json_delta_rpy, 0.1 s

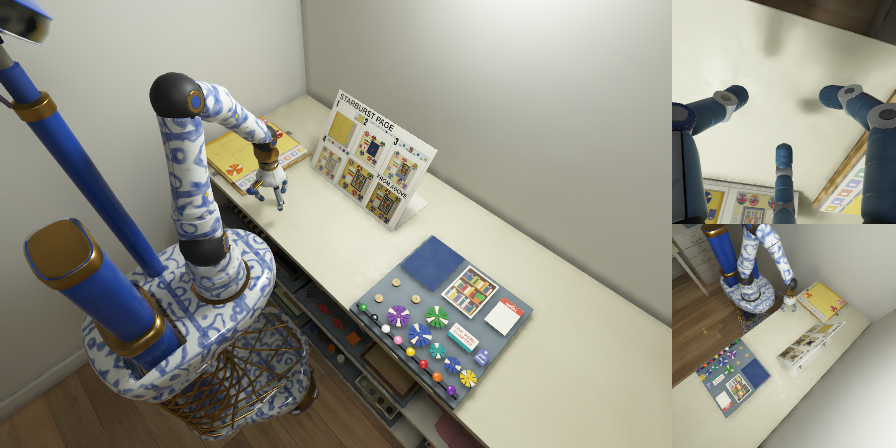R 354 142 69, 0 2 -100, 28 96 1, 69, tips 0 -43 147, 37 21 147, -37 21 146. Base. Camera -65 -592 983, 42 45 -79, 73 -69 0

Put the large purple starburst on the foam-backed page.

{"arm": {"position": {"x": 1.7, "y": -24.1, "z": 0.3}, "rotation": {"roll": 0.0, "pitch": -0.2, "yaw": -1.5}}}
